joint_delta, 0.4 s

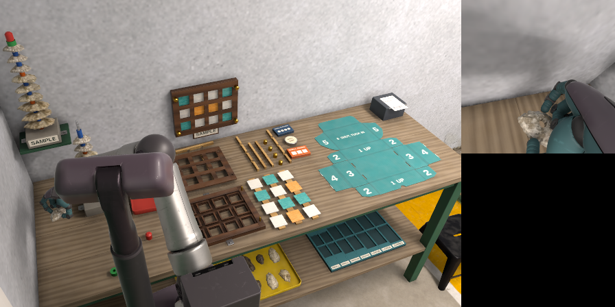R joints -6 40 27 86 14 26 -31, 556 332 98, -15 14 -98, 69 73 0, 25, tips 17 20 107, 16 75 108, 6 45 63, -10 42 56, -22 42 51. Torso joints 621. Base. Camera -525 164 1152, 71 -30 -64, -38 -92 1

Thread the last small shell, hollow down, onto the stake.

R405344363504467566747486t500510497i502489496m500500500r500500500l500500500 B500500500
